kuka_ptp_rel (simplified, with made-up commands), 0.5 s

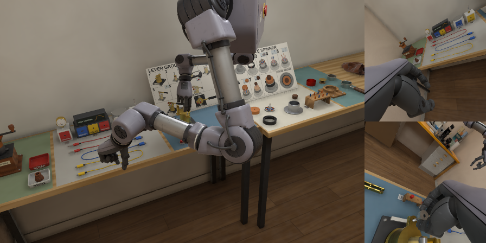R joints -10 26 95 63 -91 -111, 294 -323 915, 11 5 -99, -34 94 1, 17, tips 14 30 124, 22 61 125, 5 62 125, -12 43 56, -28 39 51. L joints -28 22 128 24 -61 -7, 330 300 1030, 0 0 -100, -94 34 0, 14, tips 15 -26 124, 22 -66 126, 5 -44 74, -11 -40 66, -27 -38 59. Torso joints 769. Base. Camera -176 995 1669, 31 -80 -51, -95 -31 -8

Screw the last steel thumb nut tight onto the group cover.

R: PTP_REL {A1 0.09, A2 -0.17, A3 -0.78, A4 -0.18, A5 0.27, A6 -0.64}
R: GRIP(2.2)
L: GRIP(13.7)
